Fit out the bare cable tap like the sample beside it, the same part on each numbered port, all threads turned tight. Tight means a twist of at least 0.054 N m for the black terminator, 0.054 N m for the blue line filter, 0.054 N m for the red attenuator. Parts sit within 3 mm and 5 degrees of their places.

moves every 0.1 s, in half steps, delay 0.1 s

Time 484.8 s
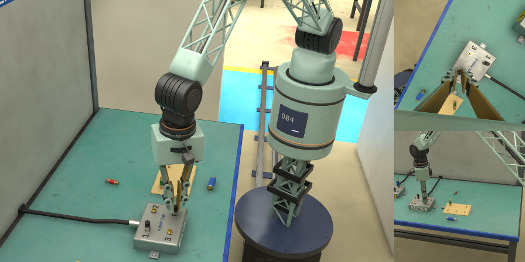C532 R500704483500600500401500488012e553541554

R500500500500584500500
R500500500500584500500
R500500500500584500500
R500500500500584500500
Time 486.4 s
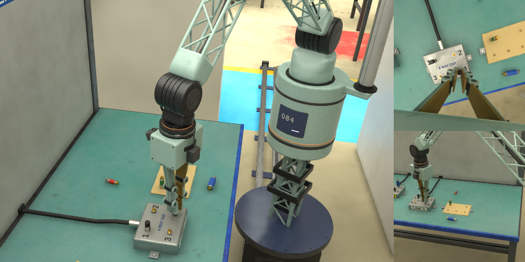C532 R500704483500600500562500578012e552541554

R500500500500584500500
R500500500500584500500
R500500500500586500500
R500500500500586500500
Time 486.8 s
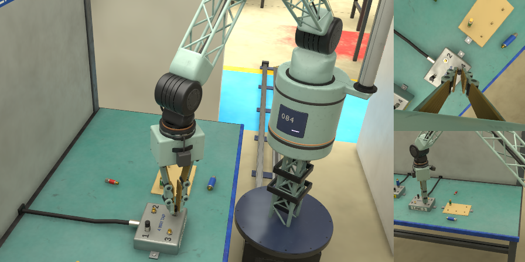C532 R500704483500600500598500521012e553541554

R500500500500584500500
R500500500500584500500
R500500500500574500500
R500500500500544500500
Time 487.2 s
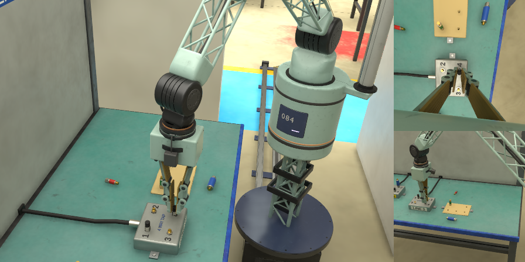C532 R500704483500600500593500463012e553541554

hold
hold
R500500500500484500510
R500500500500466500508
